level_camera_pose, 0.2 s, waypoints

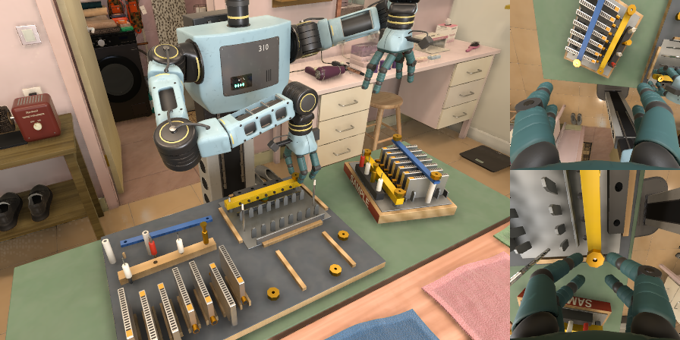R 113 533 776, 7 100 3, -40 0 92, 31, tips 18 -24 131, 19 24 131, -19 23 131, -19 -23 131. L 343 315 875, 0 100 0, -85 0 -53, 112, tips 19 66 131, 19 -66 131, -19 -66 131, -19 66 131. Base. Camera 607, -2 56 83, 100 3 0
R528633444507600503460500592031t500500500i500500500m500500500r500500500 L586579469500600500415500447112t500500500i500500500m500500500r500500500 B500500500

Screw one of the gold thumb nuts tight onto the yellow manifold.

R527633446504600507414500551031t500499500
